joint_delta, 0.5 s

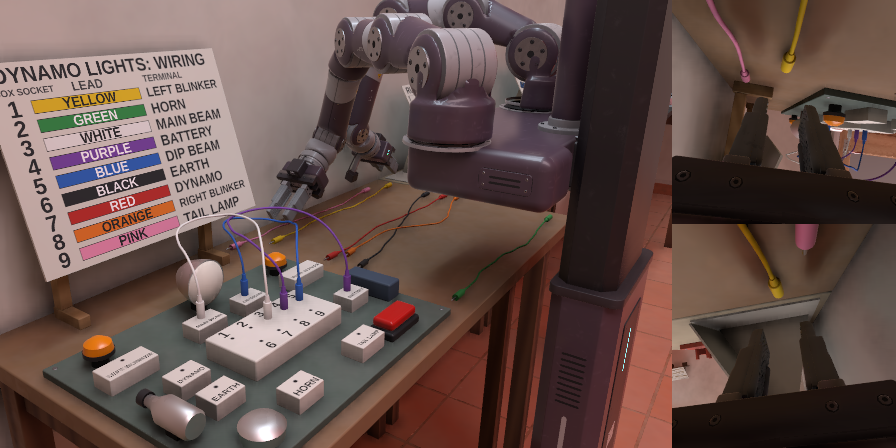R joints -2 66 15 82 101 -56 -20, 492 -356 62, 5 -82 -58, 100 5 1, 32. L joints -32 81 -1 69 136 -76 -26, 463 111 63, -5 82 -56, -100 -6 0, 32. Torso joints 803. Base. Camera -329 1003 468, 55 -76 -34, -81 -59 0

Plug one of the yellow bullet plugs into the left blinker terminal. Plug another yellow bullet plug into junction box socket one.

R498502499497502500498500 L503501500499496503500500 B500500500
